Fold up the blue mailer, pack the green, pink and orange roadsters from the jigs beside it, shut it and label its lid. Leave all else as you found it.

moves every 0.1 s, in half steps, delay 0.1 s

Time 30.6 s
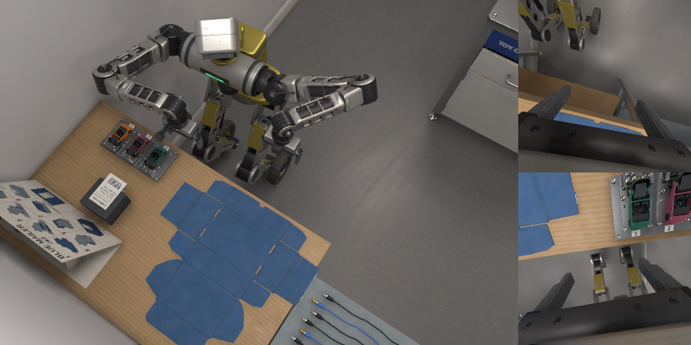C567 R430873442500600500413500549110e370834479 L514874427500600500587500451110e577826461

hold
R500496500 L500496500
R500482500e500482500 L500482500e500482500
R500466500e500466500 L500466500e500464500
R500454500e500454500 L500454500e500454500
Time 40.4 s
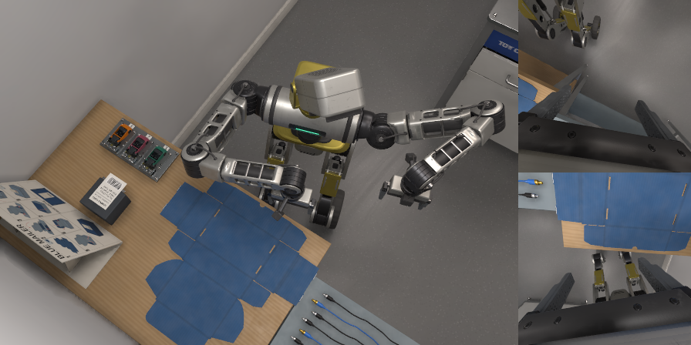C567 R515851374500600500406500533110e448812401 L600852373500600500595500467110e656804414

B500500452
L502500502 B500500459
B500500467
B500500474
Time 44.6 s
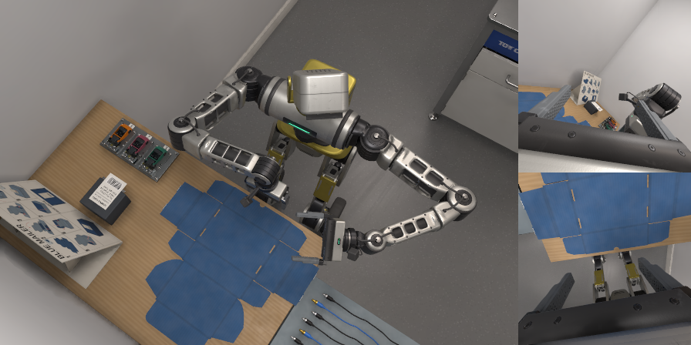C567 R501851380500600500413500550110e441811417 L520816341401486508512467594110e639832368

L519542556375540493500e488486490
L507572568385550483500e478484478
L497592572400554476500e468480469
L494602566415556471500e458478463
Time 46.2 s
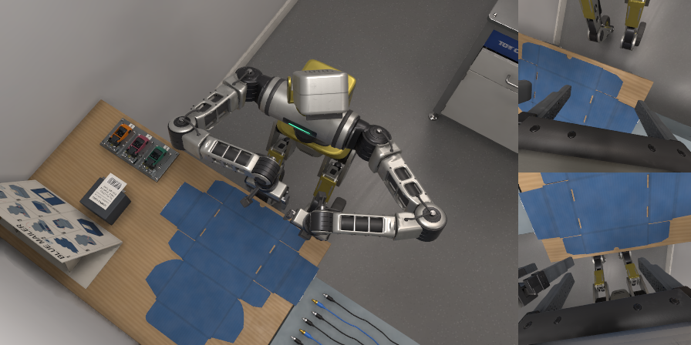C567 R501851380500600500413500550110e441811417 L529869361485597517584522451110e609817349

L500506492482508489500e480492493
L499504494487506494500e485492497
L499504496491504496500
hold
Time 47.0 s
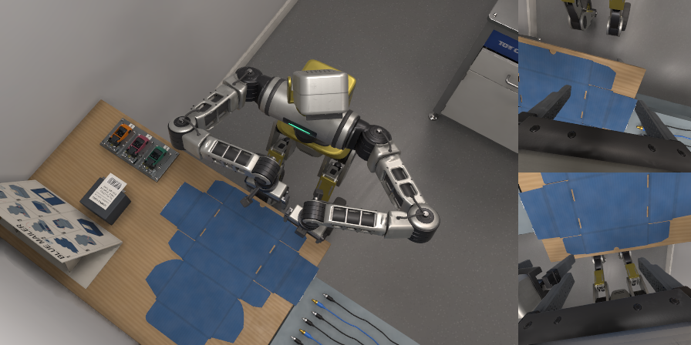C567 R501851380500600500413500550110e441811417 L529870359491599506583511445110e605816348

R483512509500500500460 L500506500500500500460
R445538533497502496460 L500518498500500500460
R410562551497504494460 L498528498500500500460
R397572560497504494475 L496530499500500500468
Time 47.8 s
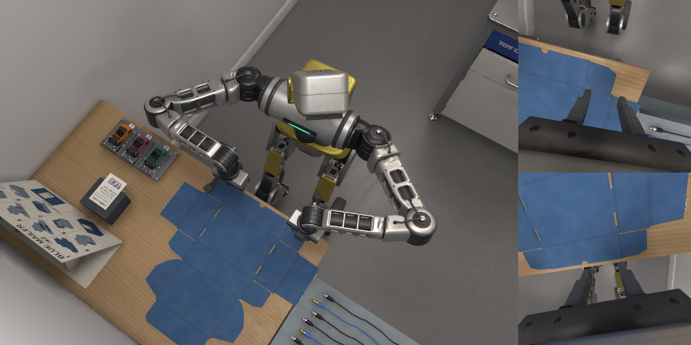C567 R469874398506600495416508553046e415830451 L528880358491599506583511445045e605820347

R407570556499504496500 L500534498
R430568541 L500540498
R456564525498502498500 L500548498
R479560510e501512528 L500554498
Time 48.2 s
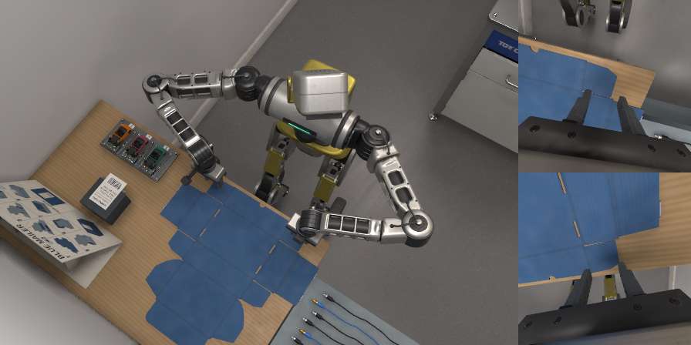C567 R454887407509599494417510555046e412836470 L528887358491599506583511445045e604823346

R494550503 L500548500
R500526500 L500526500
R500508500 L500508500
hold
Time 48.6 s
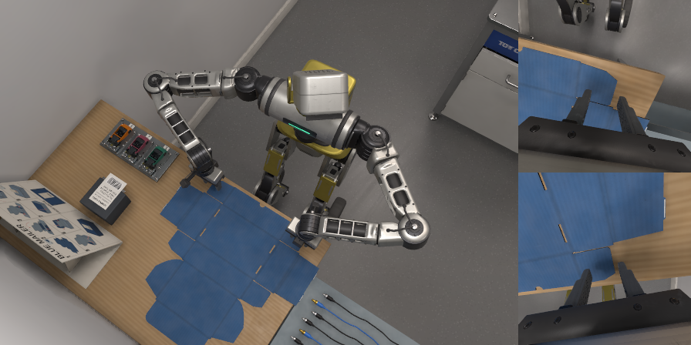C567 R453895408509599494417511555046e412838474 L528895358491599506583511445045e603827345

hold
R502520498 L500520502
R504540497 L499540504
R504542497 L498542502
R504528499 L498528502
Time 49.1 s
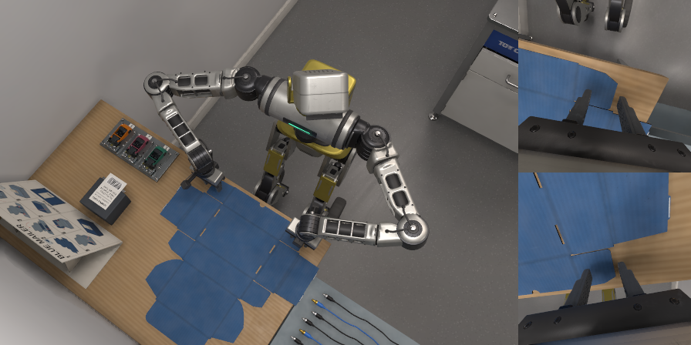C567 R453901408509599494417511555046e412840473 L528901358491599506583511445045e602830345

R511514494 L491512508
R518504488 L482504514
R522494488 L480494514502500500500
R517482491 L485482509
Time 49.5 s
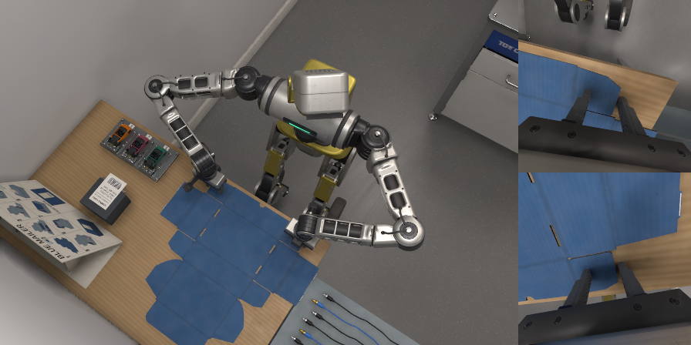C567 R454903407507600495417509556047e412841471 L526903359492600505583510445046e600831344

R516464489497498496500 L484464511e492478500
R522454486497498496492 L479454516503500506492
R529452482 L471452520
R536454477497498494482 L464454525503502506482
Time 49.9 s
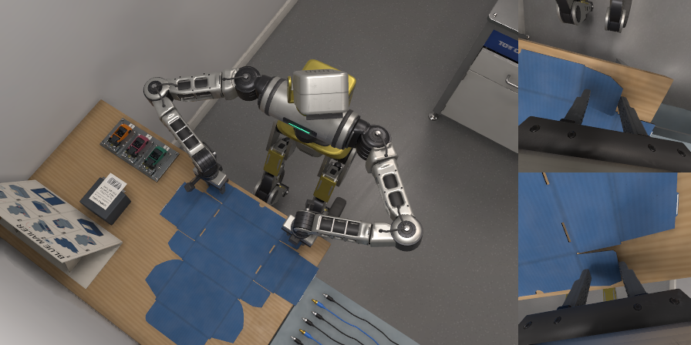C567 R456896406506600496417507556048e412839468 L525896360494600504583508445048e598827344

R544464472494498491500 L456462528505502507500
R549480468494498489481 L453478531508502511481
R547492469491498485500 L455494531510500512500
R545508471491498483484 L456510528513500514484
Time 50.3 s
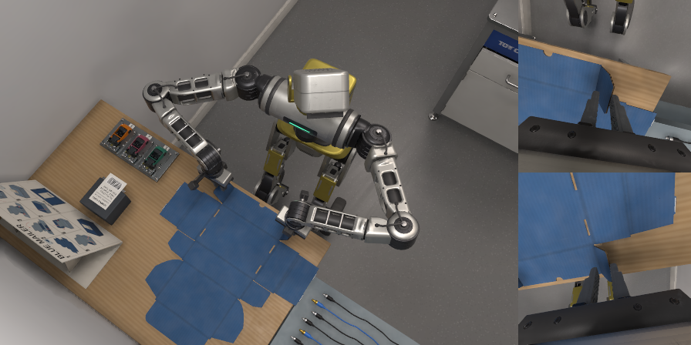C567 R463885401508599494417510555016e413836459 L518885365491599505583511445015e591822344

R540522474490500481500 L458522528513500516500
R536532477490500481500 L464532523511500516500
R529542482491500483500 L471542518511500514500
R522552486493500485500e501522506 L478552514510500512500
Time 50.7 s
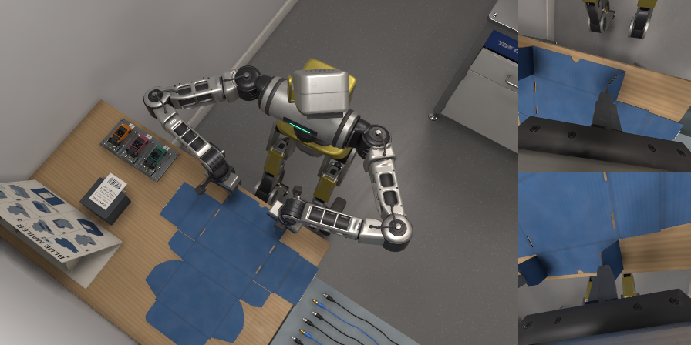C567 R471886396519597486419524554000e413838457 L510886370480597513581523446000e589825343

R519562490496500491500e502524502 L484562511508500509500e496532499
R521548484495500493500 L476548515506500509500
R520536488 L482534514
R513530492498500498500 L487530508
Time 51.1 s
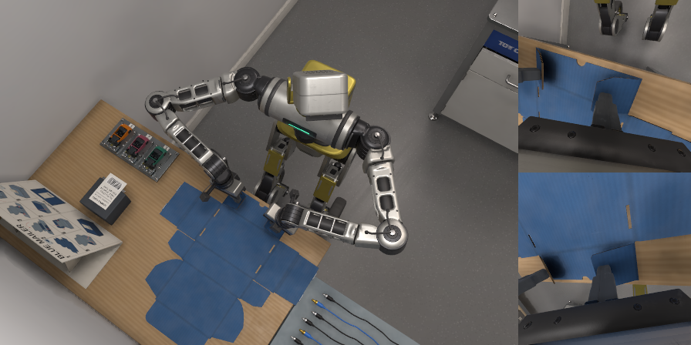C567 R476896392528594482422533553000e414843457 L505896373472594519578533448000e588832343

R506518497 L494518503
hold
hold
hold
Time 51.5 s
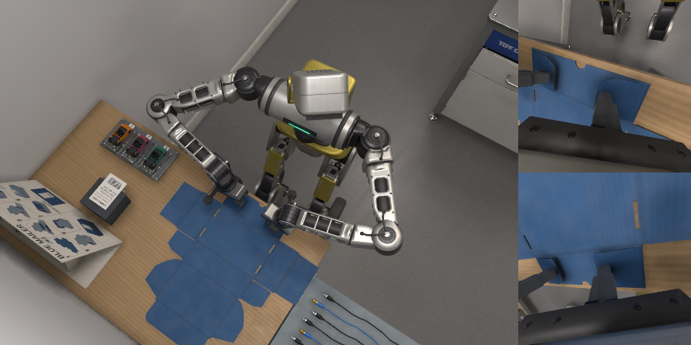C567 R478900391528594481422534552000e414845456 L503900375472594519578534448000e586834342

R491464506505500505500 L509464494497500494500
R479430506508500511530 L513430481494500489530
R459430475508500513500 L493430450492500487500
R436456441508500513533 L468456418492500487540
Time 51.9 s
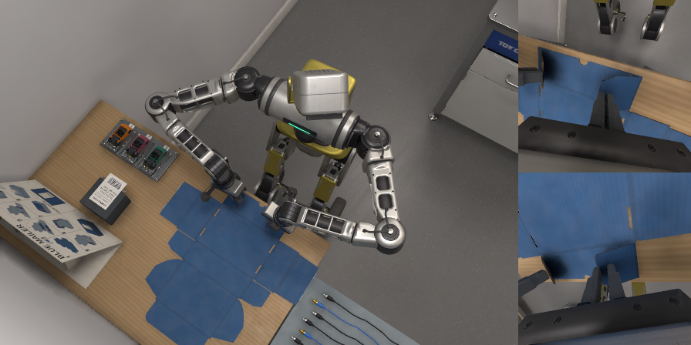C567 R475891392524596484420529553027e414842455 L505891372476596516580529447018e587829343

R411482425508498513500 L465484391492500487515
R391502431508498511500 L478502374492500489500
R378516444506500511500 L495516365492500489500e476504500
R369524451506502511500 L504524361492500491500e476506500
